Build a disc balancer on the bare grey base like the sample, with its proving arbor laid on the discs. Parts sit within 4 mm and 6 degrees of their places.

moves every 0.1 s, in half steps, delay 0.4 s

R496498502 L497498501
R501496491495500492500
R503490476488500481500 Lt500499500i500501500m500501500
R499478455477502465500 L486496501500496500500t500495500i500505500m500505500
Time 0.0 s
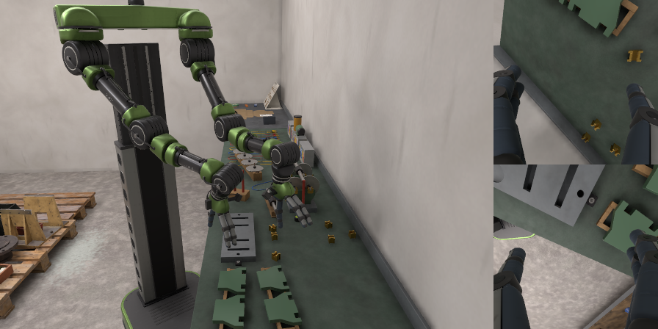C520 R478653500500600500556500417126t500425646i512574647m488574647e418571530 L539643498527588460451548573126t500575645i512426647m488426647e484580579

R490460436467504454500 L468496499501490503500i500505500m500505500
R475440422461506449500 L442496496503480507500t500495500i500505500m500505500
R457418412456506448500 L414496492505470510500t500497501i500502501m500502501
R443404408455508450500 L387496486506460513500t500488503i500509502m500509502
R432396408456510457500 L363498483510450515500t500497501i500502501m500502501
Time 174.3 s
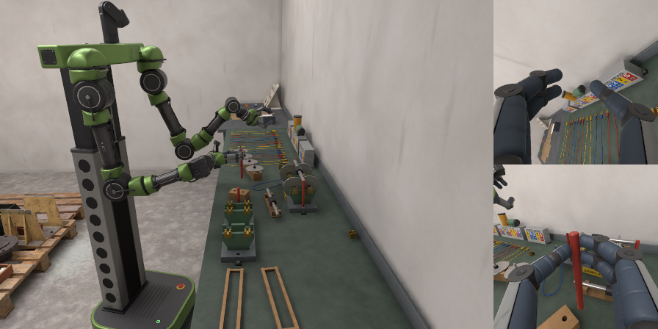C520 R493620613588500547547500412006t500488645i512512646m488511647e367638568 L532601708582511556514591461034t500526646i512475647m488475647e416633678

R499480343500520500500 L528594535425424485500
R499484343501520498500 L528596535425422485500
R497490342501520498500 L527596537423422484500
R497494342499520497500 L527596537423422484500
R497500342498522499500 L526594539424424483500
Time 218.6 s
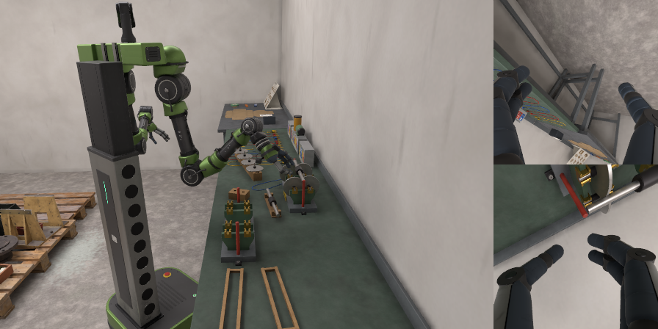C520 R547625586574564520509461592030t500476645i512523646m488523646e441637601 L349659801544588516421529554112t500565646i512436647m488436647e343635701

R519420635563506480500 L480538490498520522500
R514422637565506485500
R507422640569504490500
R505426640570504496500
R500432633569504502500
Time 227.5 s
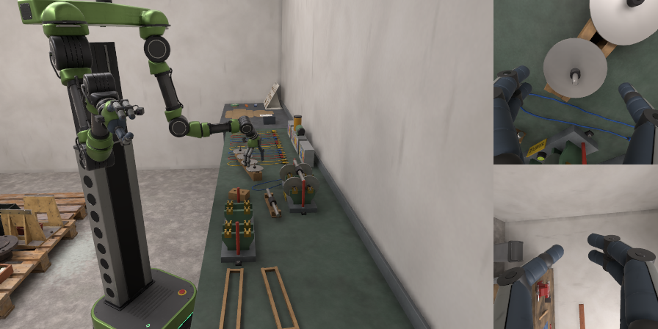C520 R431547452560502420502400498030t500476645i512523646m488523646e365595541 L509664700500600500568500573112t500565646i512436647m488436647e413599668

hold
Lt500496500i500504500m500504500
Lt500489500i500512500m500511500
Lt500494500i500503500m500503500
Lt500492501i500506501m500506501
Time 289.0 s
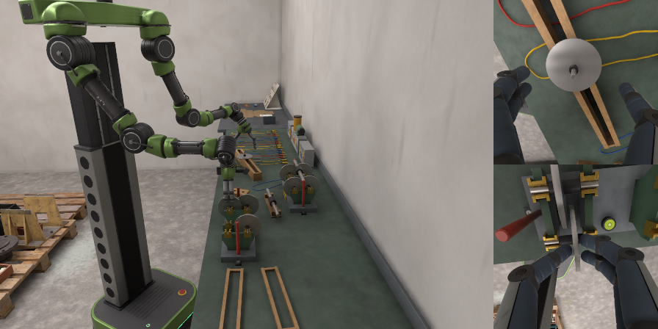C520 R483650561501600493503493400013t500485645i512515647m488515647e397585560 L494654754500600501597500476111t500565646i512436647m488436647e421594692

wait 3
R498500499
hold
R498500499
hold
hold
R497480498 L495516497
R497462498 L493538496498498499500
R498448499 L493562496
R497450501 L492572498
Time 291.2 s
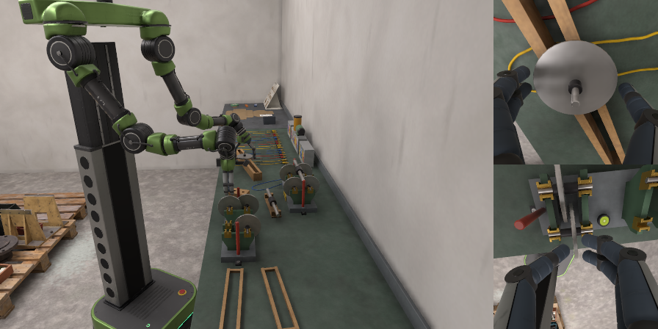C520 R483641562501600493503493400015t500484645i512516647m488516647e397585560 L494671753500600500597500477111t500565646i512436647m488436647e422593694

Lt500488501i500510501m500507501
Lt500475500i500520501m500517501
Lt500464496i500528499m500525499
L497494501
L497480501t500467497i500528499m500525499
L497462501t500471498i500526500m500523500
L497438501t500475499i500523500m500521500
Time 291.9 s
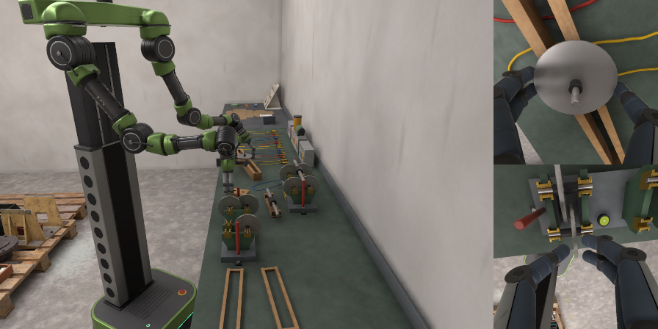C520 R483641562501600493503493400015t500484645i512516647m488516647e397585560 L494671753500600500597500477092t500554646i512444647m488446647e422593694

L497422498t500477499i500522500m500519500
L497420498t500478499i500521500m500518500
L497434498t500479500i500520500m500517500
L497458498
Lt500480500i500519500m500516500
hold
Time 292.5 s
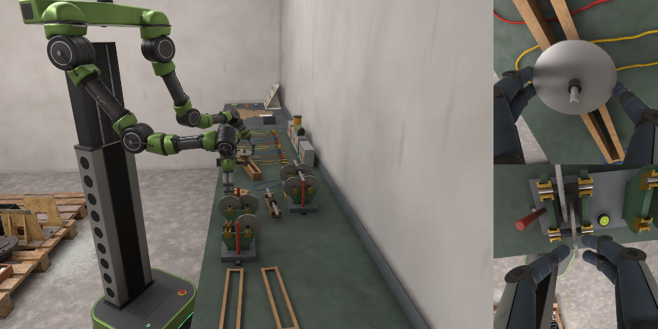C520 R483641562501600493503493400015t500484645i512516647m488516647e397585560 L494661754501600500597499477092t500554645i512444647m488445647e420594692

hold
hold
hold
hold
hold
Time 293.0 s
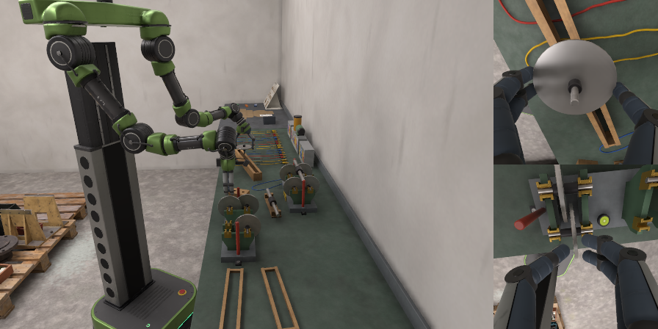C520 R483641562501600493503493400015t500484645i512516647m488516647e397585560 L493655753500600500597500477092t500554645i512444647m488445647e420594692

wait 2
R489480491497510498500t500496500i500503500m500503500 L499490478507504497500
R483456485492520493500 L502484454513508494500
R481424470487536487500m500503500 L507478418524516491500
R482400456482548483500 L512472391531520488500
R490380438479558480500 L514468364539524486500
R501368428477562477500 L518466350543526484500
R515366420477564477500 L517466343545528483500
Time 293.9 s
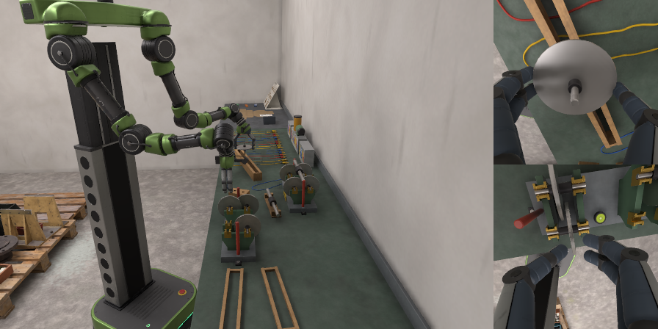C520 R481635560503599489493489401021t500480645i512518647m488518647e393587560 L494654748503600506596499473092t500554645i512444647m488445647e416597685

R527366416477564477500 L518466341546530481500t500481500i500518500m500515500
R539372411476562478500 L517466343546530481500
R547378409477560479500 L517466343545530480500
R554384406477556479500 L517466343545530480500
R560388403479554480500 L517466343544530482500i500517500
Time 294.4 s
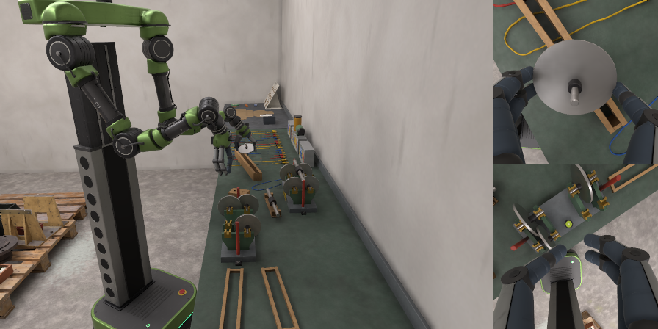C520 R482611546509596472453480414022t500480645i512519647m488519647e390589560 L498648721516594531590499457093t500554645i512444647m488445647e402601668

R568392403479550480500 L517466343546532481500t500482500m500514500
R572400410482548483500 L520466342546532481500
R567428454491534480500 L520468342546532481500m500514501
R557462511502520480500 L519468344545530483500
R541504576514504480500 L519468344546530481500t500483501i500515501m500512501
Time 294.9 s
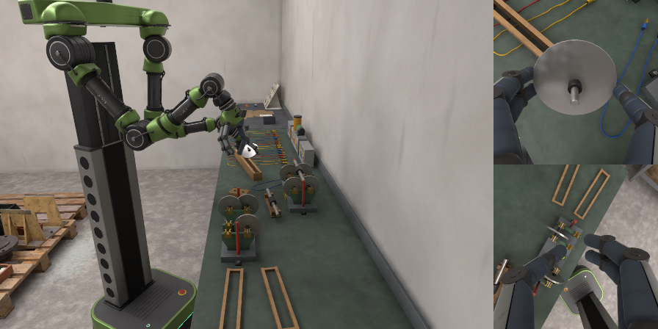C520 R493586526506589454419478446022t500480645i512519647m488519647e402581557 L502641688537575554579505439093t500555645i512444646m488445647e382600663

R529528620525492482500 L518468345546530481500
R519544644530486485500 L518468345546530481500
R517546650532484489500 L518466345546530481500t500481500i500516500m500514500
R518548649534484494500 L518466345545530483500t500479500i500518501m500516501
R521548648536486498500 L519468348545530483500t500478500
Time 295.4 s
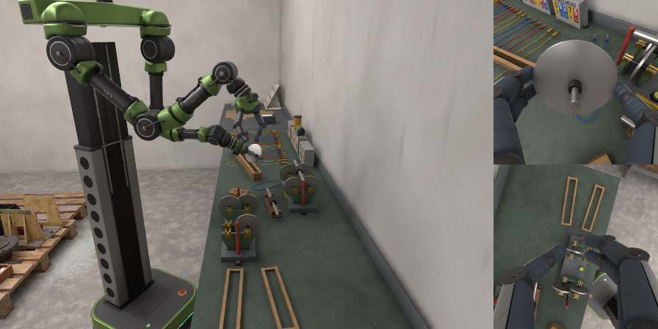C520 R507577527510588454408490462022t500480645i512519647m488519647e412572557 L508634652561545565564521426093t500555645i512444646m488445647e387600671

R521550648537486504500 L517470359543528484500
R520550650539488509500 L515474374537526485500m500515500
R520548650537490515500 L510478401531520488500
R518544649537492520500 L508482428521516492500
R519542640534494525500 L503488460
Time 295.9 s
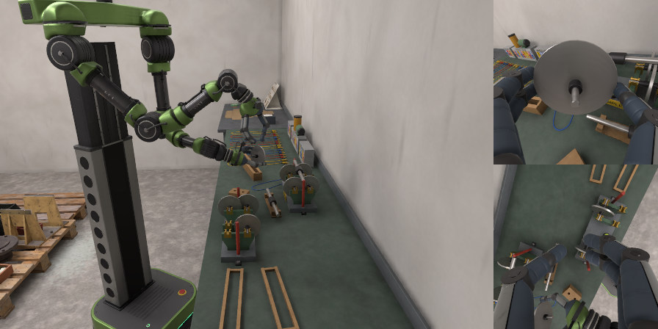C520 R512587556518595475412504452022t500480645i512519647m488519647e410575564 L512628623577517561553537423093t500555645i512445647m488446647e398601664

R517538624530496527500
R513530599523496528500 L498496496501502498500
R510522573516498524500
R504510540
hold
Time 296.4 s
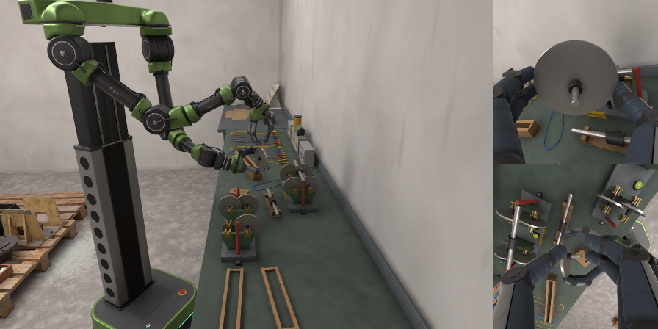C520 R518598590503600504415505448022t500480645i512519647m488519647e417567573 L515624605585501553546547425093t500555645i512445647m488446647e405600655

R496498502502500501500
hold
hold
hold
R496512500
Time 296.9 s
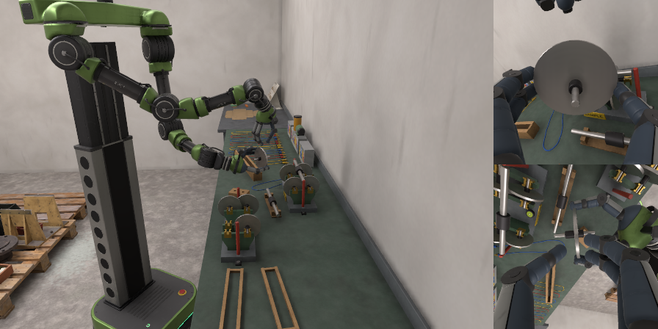C520 R519601600492599511415499447022t500480645i512519647m488519647e423559576 L515624605585500552546547425093t500555645i512445647m488446647e405600655

R493528500
R489548503499500502500
R489556503
R491554504
R492544502
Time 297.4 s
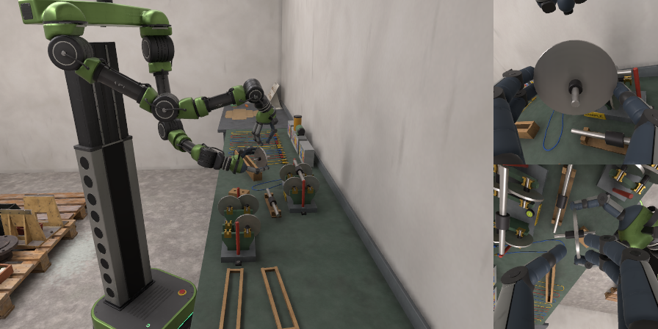C520 R519602600492599512415499447022t500480645i512519647m488519647e423559576 L515624605585500552546547425093t500555645i512445647m488446647e405600655

R493526503
hold
hold
Rt500504500i500495500m500495500
Rt500505500i500494500
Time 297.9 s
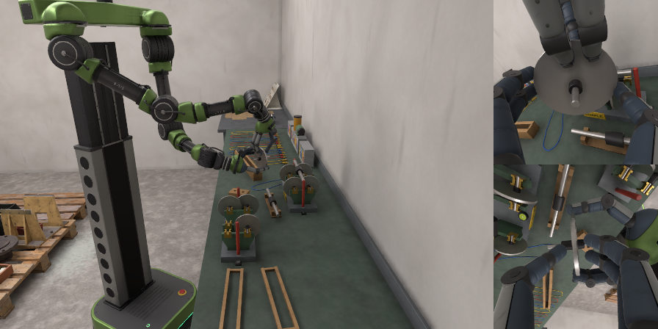C520 R518614601491599511415498447022t500480645i512519647m488519647e422561576 L515624605585500552546547425093t500555645i512445647m488446647e405600655

Ri500494500m500495500
Rt500505500i500494500m500494500
Rt500505500i500494500m500494500
Rt500505500i500494500m500494500
Rt500505500i500494499m500494499
Rt500501500i500498499m500497500
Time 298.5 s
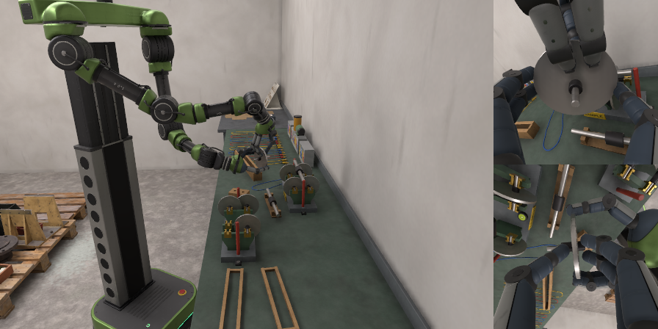C520 R518614601491599511415498447013t500484645i512514647m488515647e421561576 L515624605585500552546547425093t500555645i512445647m488446647e405600655

Rt500510495i500491495m500492496
Rt500521488i500483491m500484492
Rt500528483i500477488m500478488 Lt500484501i500513501m500511501
Rt500526484 Lt500495500i500504500m500504500
Lt500501500i500499500m500499500
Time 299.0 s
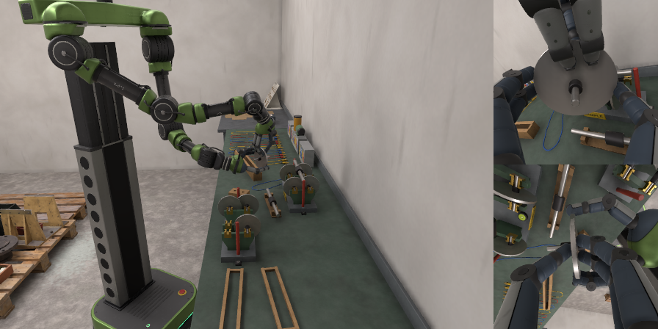C520 R518614601491599511415498447002t500489646i512508647m488508647e421561576 L515624605585500552546547425093t500555645i512445647m488446647e405600655

Rt500525485 Lt500502500i500498500m500498500
Ri500477488 Lt500503500i500497500m500497500
Lt500503500i500496500m500496500
Lt500507500i500494500m500494500
Lm500494500
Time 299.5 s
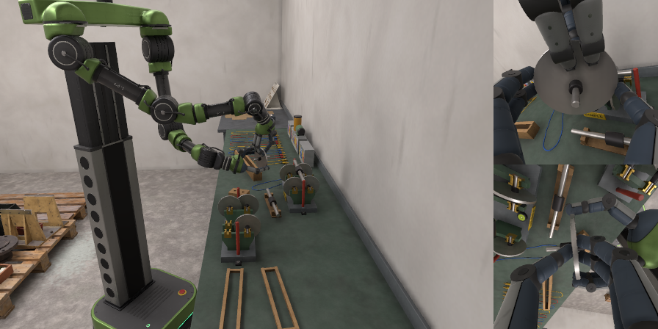C520 R518614601491599511415498447000t500491644i512508646m488508646e421561576 L515624605585500552546547425096t500557645i512444646m488445647e405600655

Lt500503500
Li500499500
hold
hold
hold
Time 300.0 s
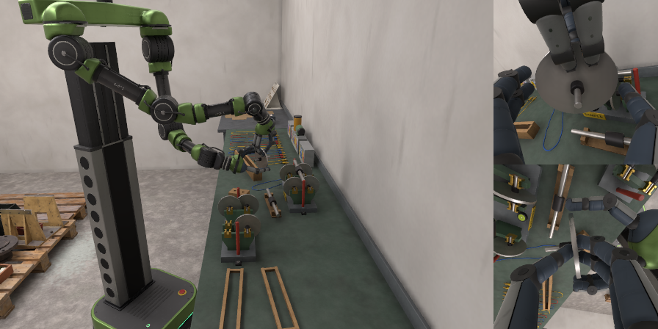C520 R518614601491599511415498447000t500491644i512507646m488508646e421561576 L515624605585500552546547425110t500564645i512437647m488437647e405600655

hold
R496492500
R496490500
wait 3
L479498488
Rm500478488 L459498475
L429498460502500501500
L409492457506500501500
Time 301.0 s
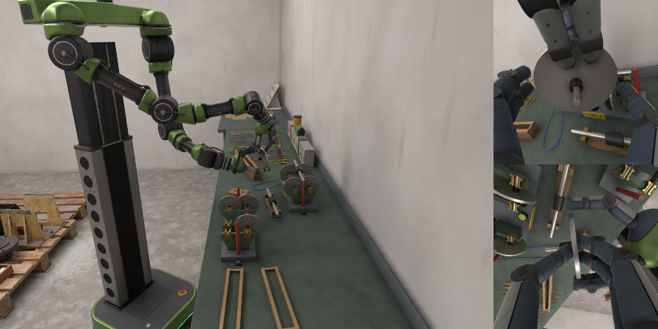C520 R518614601491599511415498447000t500491644i512507646m488508646e421561576 L515624605585500552546547425110t500564645i512437647m488437647e405600655

L400474496521504508500
L404456547538506514500
L425440602554508523500
R494496499 L451430629562508528500
R487498483497494498500 L480426642562506533500
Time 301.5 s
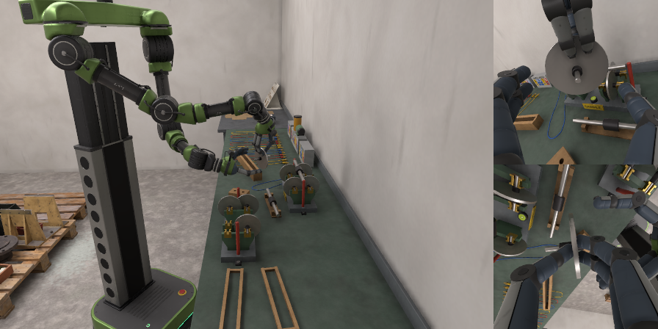C520 R518614601491599511415498447000t500491644i512507646m488508646e421561576 L501623599586499552545550426110t500564645i512437647m488437647e402600657

R477504461495486497500 L502428644558504535500
R463510429490476494500 L523428640553500536500
R452514406489468491500 L540430636547498535500
R441516388486460489500 L555432631539496533500
R436518380485456486500 L567436629531496530500
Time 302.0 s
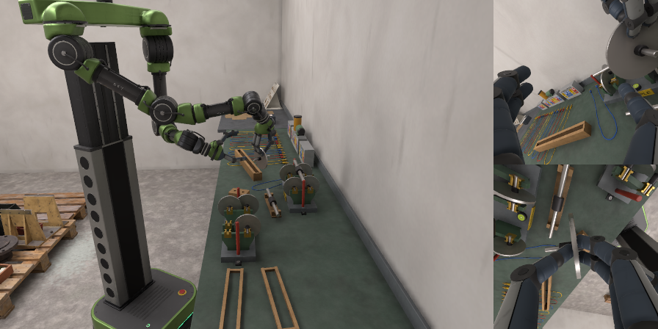C520 R517614599492599509417498445000t500491644i512507646m488508646e420563575 L492609624589497546527583452110t500564645i512437647m488437647e388599678

R434518377485456486500 L578440626526496527500
R434520377485456486500 L588442625522498525500
R434520377486456485500 L597444621520502521500
R434520377486456485500 L604446618518504520500
R434520377489456484500 L609448614516508519500
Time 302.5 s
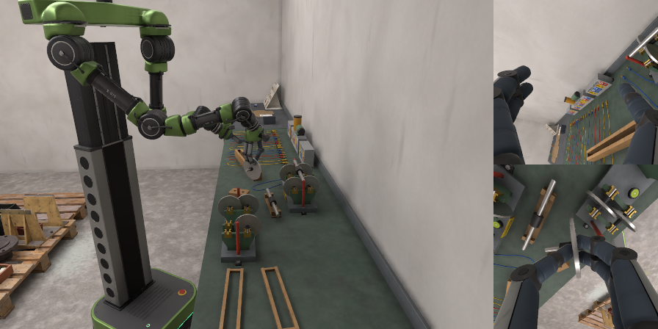C520 R507618579498600499432498427000t500491644i512507646m488508646e411573568 L503597649588505546507597476110t500564645i512437647m488437647e382599676

R434520377490456482500 L613450612516512519500
R434520377491454480500t500524486m500477487 L615450608515516518500
R434520377491454480500 L618452606515520518500
R435518375493454480500 L620454603514522520500
R438522379495458481500 L616454591512524519500
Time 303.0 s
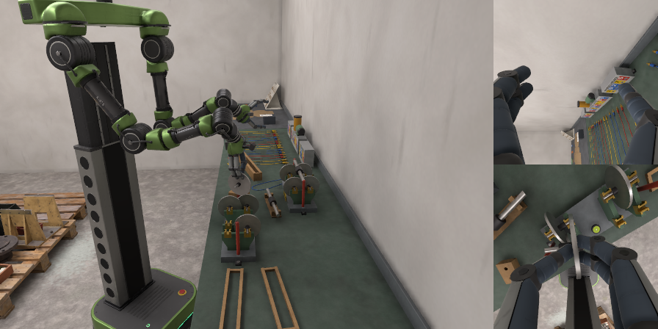C520 R493623553512599490459496409000t500491644i512507646m488508646e397584559 L524586674589512545491599490110t500564645i512437647m488437647e397601665

R452534397496464484500 L585444541507526511500
R473550421496472488500 L543432484503528499500
R496560456498482492500 L499422425497528489500
R511562478 L469414393494528483500
R517558494 L453414376492528479500
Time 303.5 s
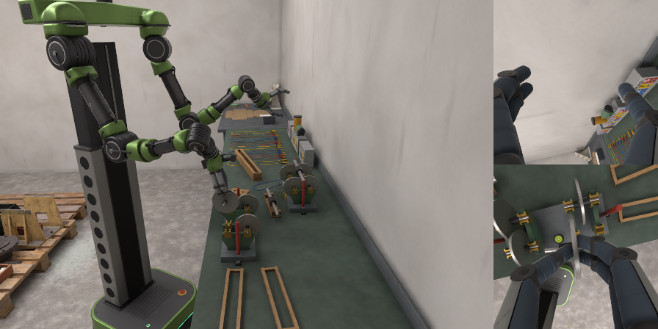C520 R480628527530595492489495401000t500491644i512507646m488508646e385590550 L550577694592521532477597503110t500564645i512437647m488437647e427596667

R519548500 L450414374492528479500
R513530501 L454422382491528480500
L461430395492526481500
L468444418495522485500
L473458440495516490500
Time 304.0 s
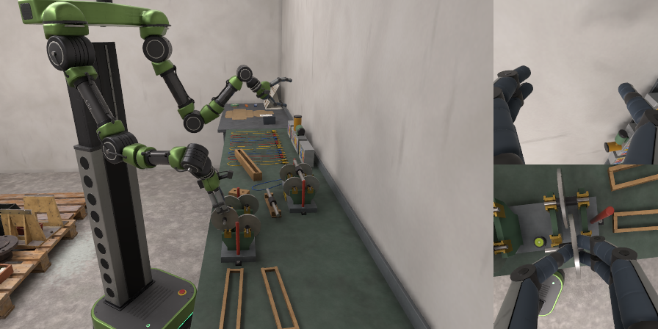C520 R482642519535594495500494400000t500491644i512507646m488508646e386589546 L548559674599512510488599504110t500564645i512437647m488437647e432594666

L484474465497510493500
hold
R497496501 L495494497
hold
L496498502
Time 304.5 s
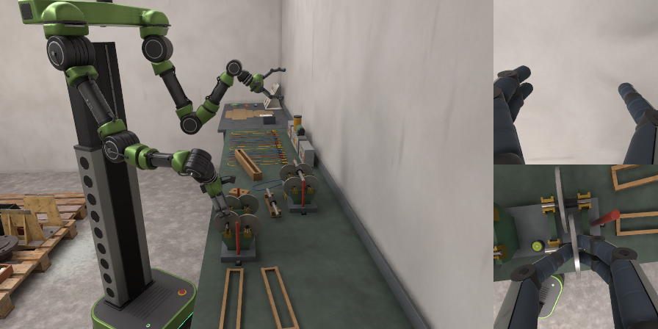C520 R483644519535594494499494400000t500491644i512507646m488508646e386588545 L542548657600503496497600500110t500564645i512437647m488437647e431595663

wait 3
L496498502
hold
hold
R502500501497500501500
R505502503496502500500
R505504503
R502506501
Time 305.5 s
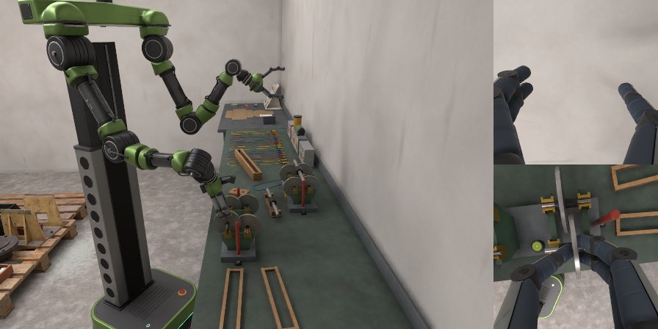C520 R483644519535594494499494400000t500491644i512507646m488508646e386588545 L542547656600502495498600500110t500564645i512437647m488437647e431595663

R497508501
R497510501
hold
hold
hold
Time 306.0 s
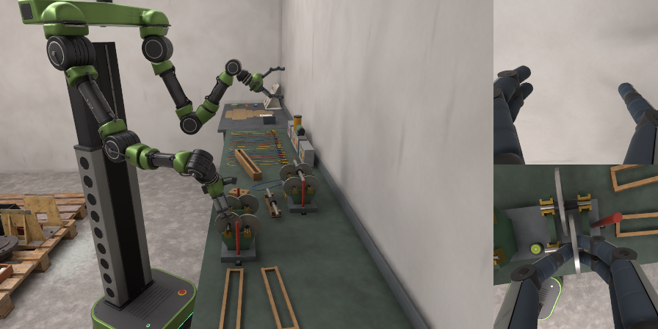C520 R484646519535593492499492400000t500491644i512507646m488508646e387588546 L542547656600502495498600500110t500564645i512437647m488437647e431595663

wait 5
R497506501
R497512501t500518491i500483492m500482491
R496512502t500506497i500494497m500494497
Rt500499500i500501500m500501500
R497498501498500499500t500498500i500502500m500502500
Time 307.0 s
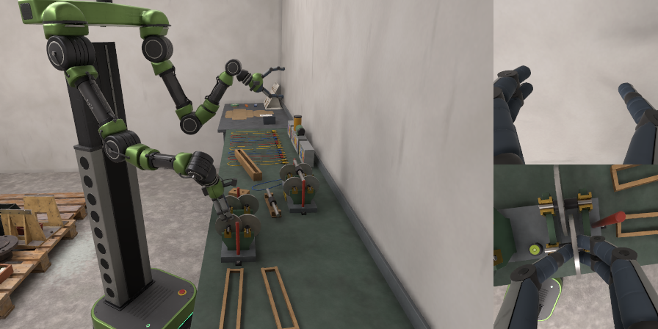C520 R484648519535593492499492400000t500491644i512507646m488508646e387588546 L542547656600502495498600500110t500564645i512437647m488437647e431595663

Rt500497500i500503500m500503500
Rt500497500i500504500m500504500
Rt500495500i500506500m500506500
Rt500497501
Rm500503500
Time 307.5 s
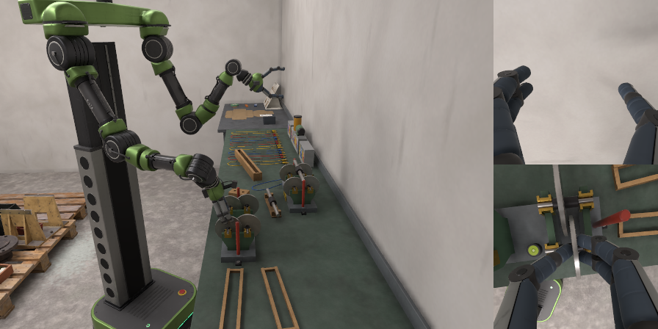C520 R484650519535593492499492400004t500488645i512510647m488510647e387588546 L542547656600502495498600500110t500564645i512437647m488437647e431595663

hold
hold
hold
hold
hold
R498500499
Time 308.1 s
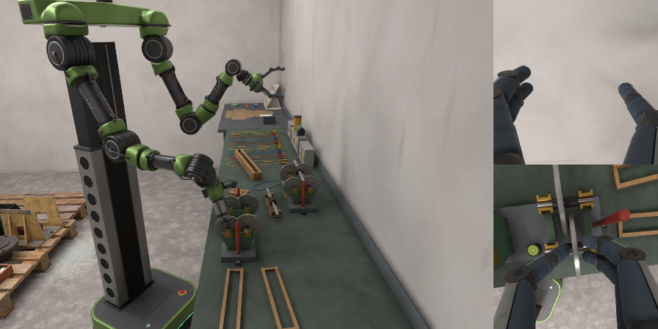C520 R484650519535593492499492400015t500484646i512516647m488515647e387588546 L542547656600502495498600500110t500564645i512437647m488437647e431595663

R498502499
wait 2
R497498501
hold
R497494501 L496502500502502501500t500495500i500504500m500503500
R497480501 L494518494511508502500t500487500i500512500m500511500
R497458498498500499500 L492538486525518501500t500487500i500512500
R487430487491498492500 L489568472543530502500t500487500i500512500m500511500
R473410472480496483500 L486592461559542503500t500487500i500512500m500511500
R454396452465492469500 L484616453574552505500t500487500i500512500m500511500
